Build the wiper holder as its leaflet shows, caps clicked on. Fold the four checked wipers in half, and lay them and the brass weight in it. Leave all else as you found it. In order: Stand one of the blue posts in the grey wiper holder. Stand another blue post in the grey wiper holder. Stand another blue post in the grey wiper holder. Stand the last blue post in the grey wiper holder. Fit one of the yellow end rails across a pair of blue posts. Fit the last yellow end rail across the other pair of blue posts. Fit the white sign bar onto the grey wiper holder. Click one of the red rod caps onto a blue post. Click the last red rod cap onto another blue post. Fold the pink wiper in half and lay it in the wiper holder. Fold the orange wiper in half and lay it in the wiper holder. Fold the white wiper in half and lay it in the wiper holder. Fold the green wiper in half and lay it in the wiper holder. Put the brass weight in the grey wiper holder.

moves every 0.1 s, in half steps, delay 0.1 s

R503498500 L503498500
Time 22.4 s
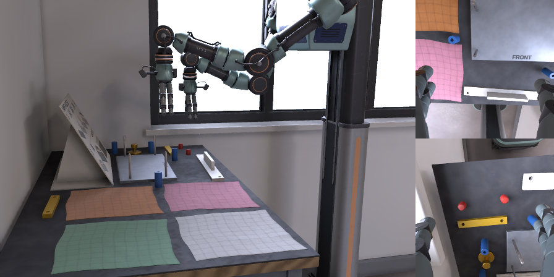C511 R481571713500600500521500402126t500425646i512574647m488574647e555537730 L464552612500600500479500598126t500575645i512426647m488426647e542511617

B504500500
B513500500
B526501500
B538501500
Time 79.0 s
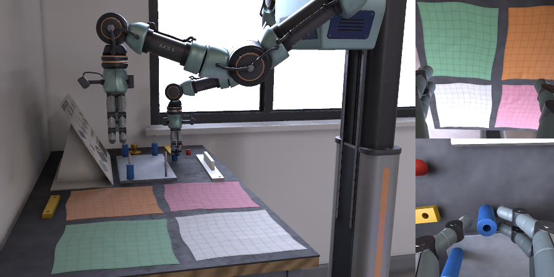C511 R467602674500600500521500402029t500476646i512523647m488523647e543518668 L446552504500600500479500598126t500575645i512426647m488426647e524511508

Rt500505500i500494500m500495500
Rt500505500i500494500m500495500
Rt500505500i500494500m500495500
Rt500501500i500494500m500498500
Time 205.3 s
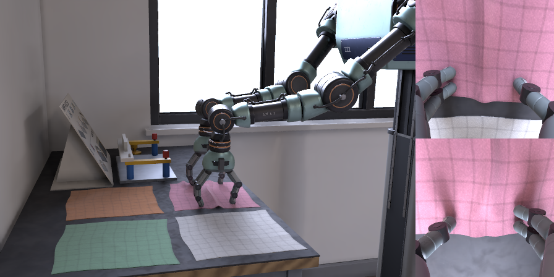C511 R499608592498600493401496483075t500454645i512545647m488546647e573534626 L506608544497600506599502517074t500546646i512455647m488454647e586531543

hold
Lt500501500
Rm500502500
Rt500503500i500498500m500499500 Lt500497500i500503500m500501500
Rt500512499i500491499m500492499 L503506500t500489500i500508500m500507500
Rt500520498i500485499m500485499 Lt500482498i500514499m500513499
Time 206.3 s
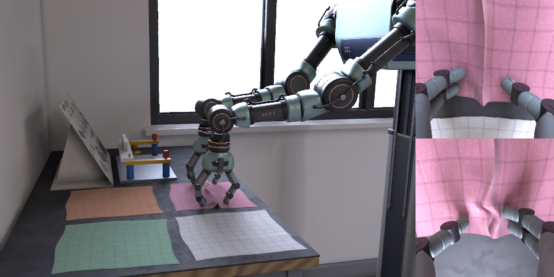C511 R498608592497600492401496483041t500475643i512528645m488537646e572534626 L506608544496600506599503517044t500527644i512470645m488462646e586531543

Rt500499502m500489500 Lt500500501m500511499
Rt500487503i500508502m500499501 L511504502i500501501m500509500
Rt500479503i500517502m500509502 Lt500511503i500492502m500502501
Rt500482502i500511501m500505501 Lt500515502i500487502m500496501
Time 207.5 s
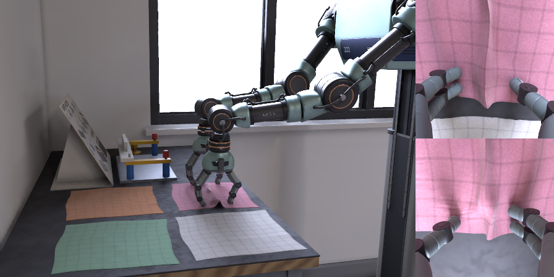C511 R498608592498600492401497483063t500460645i512538647m488541647e572534626 L506608544496600506598503517062t500541645i512462647m488463646e586531543

Rt500528493i500479496m500477496 Lt500473494i500518496m500519496
Rt500522495i500485497m500480497 Li500516497m500519496
Rt500510498 Lt500489498i500510499m500514498
Rt500485505i500511503m500503502 Lt500499502i500504501m500507501
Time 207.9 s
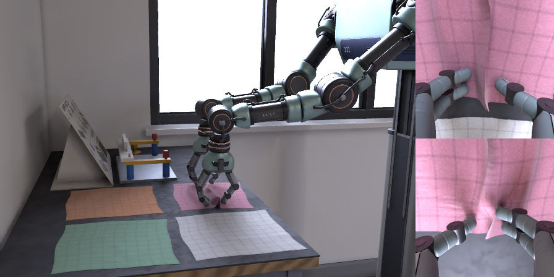C511 R498608592497600492401496483022t500484640i512519644m488527645e573534626 L506608544496600507599503517025t500518641i512478644m488475644e586531543

Rt500477505i500518503m500513502 Lt500503503i500500502
Rt500480504m500515503 Lt500518504i500486503m500487503
Rt500486502m500515502 L507504501t500520503i500483502m500482502
Rt500488501m500512501 Lm500481501
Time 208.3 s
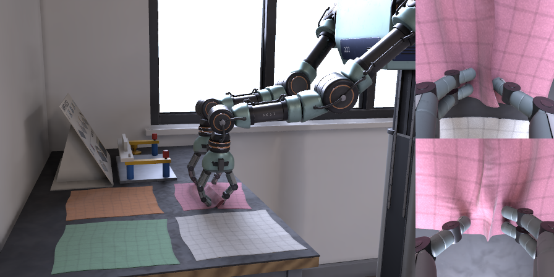C511 R499608592497600492401496483043t500471644i512532646m488531646e573534626 L506608544496600506599503517025t500520643i512479645m488477645e586531543

Rt500489501m500511501 Lt500513501m500482501
R500500500500500500500t500490501 L500500500500500500500t500511501m500486501
Rt500491502 Lt500511501
Lt500508501
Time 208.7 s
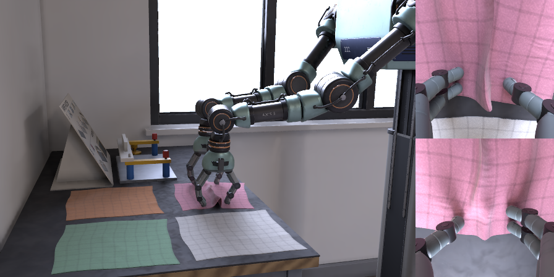C511 R498608592498600493401496483057t500463645i512535646m488538647e573534626 L506608544496600506598503517054t500534645i512465646m488461646e586531543

Rt500496501m500502500 Lt500506501m500498500
Rt500497500m500496499 Lm500501500
Rt500498500m500494499 Lm500502500
R506498502t500493500i500505501m500498500 Lm500506500
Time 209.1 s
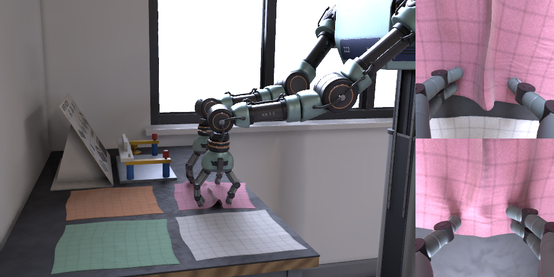C511 R498608592498600493401496483061t500460646i512535646m488541647e573534626 L506608544496600506598503517061t500539645i512465646m488456647e586531543

R506492502i500505500 Lt500503501m500507500
R504486501i500504500
R503484500t500501500 Lt500502501m500505499
R503486500t500494499i500511500m500510499
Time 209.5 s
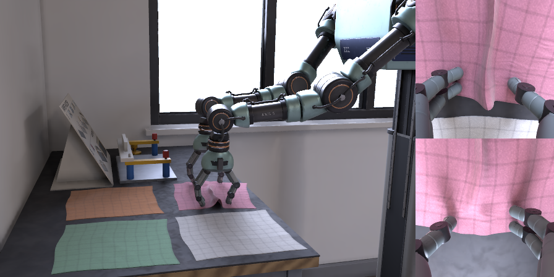C511 R499606592498600492401496483069t500454646i512540647m488540647e573535626 L506608544496600507598503517058t500539646i512465646m488462647e586531543

Rt500486499i500519500m500518499 Lt500502501
R504496501t500479500i500524500m500524500
R504498501499502499500t500484500m500518500 Lt500501500
R506498502
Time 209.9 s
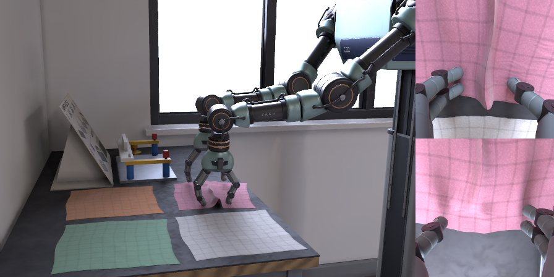C511 R499605592498600492401496483104t500438646i512560647m488560647e574535625 L506608544496600507599503517056t500538646i512465646m488465646e586531543

R506498502499502499500 Lm500500501
R506498502
R506498502499502499500 Lt500501500
R507498501
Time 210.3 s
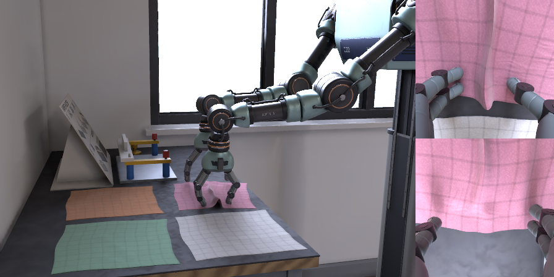C511 R500605593498600491401497485115t500434646i512565647m488565647e575535626 L506608544496600507599503517056t500538646i512465646m488465647e586531543

R509498502499502499500
R509498502499502499500
Lt500500501
R506498502500502500500 Lm500499499
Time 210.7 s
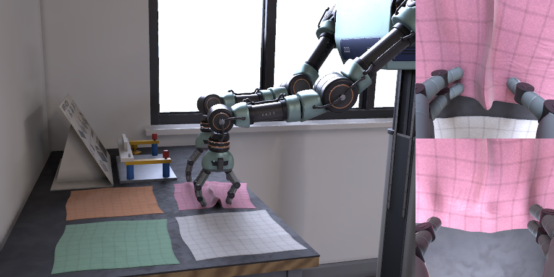C511 R501605593499600490401498486115t500433645i512565647m488565647e576536626 L506608544496600507598503517056t500538646i512465646m488465647e586531543

R506498502500502500500
R506498502499502499500 Lt500500499
R504498501499502499500 Lt500500499
hold
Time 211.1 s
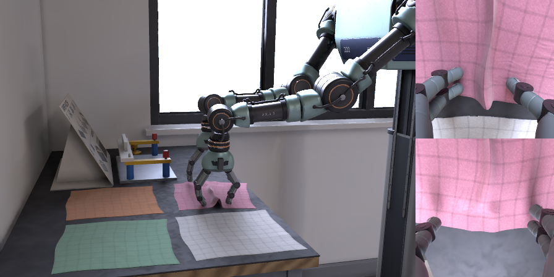C511 R502605593500599490401498487115t500433645i512565647m488565647e576537626 L506608544496600507599503517056t500537646i512465646m488464646e586531543

hold
hold
R500502500 Lt500500501m500500501
R500506500
R500508500
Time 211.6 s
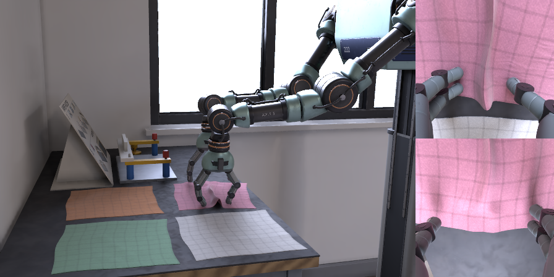C511 R502605593500599490401499488115t500433645i512565647m488565647e576537627 L506608544496600507599503517056t500537645i512465646m488464646e586531543

R500508500
hold
hold
hold
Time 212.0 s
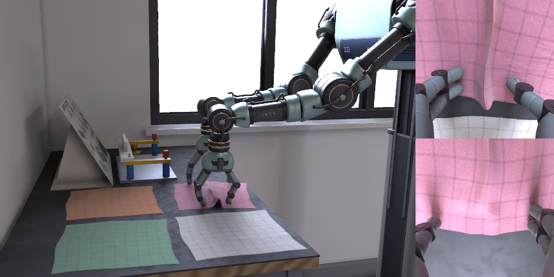C511 R501607593500599490401499488115t500433645i512565647m488565647e575537627 L506608544496600507599503517056t500537646i512465646m488464647e586531543

R503498500
hold
R503500500 Lt500499500
R503504500 Lm500501500
R503506500
R500506500
